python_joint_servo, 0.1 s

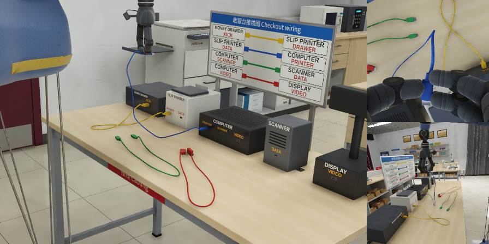R joints 105 10 -112 104 -69 10 127, 684 94 1118, 1 -2 -100, 56 83 -1, 6, tips 0 -17 158, 15 10 161, -15 15 159. Torso joints 889. Base. Camera -562 -1204 1426, 72 63 -31, 67 -74 4
arm.servo_j([1.841, 0.172, -1.956, 1.813, -1.199, 0.166, 2.222])
arm.gripper.move(0.006)
arm.move_thumb(0.000, -0.017, 0.158)
arm.move_index(0.015, 0.010, 0.161)
arm.move_middle(-0.015, 0.015, 0.159)
torso.move(0.889)
base.move(0.000, 0.000, 0.000)

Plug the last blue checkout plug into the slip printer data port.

arm.servo_j([1.805, 0.079, -1.955, 1.730, -1.188, 0.153, 2.165])
arm.gripper.move(0.000)
arm.move_thumb(0.000, -0.006, 0.152)
arm.move_index(0.015, -0.001, 0.155)
arm.move_middle(-0.015, 0.006, 0.155)
base.move(0.000, 0.000, 0.001)
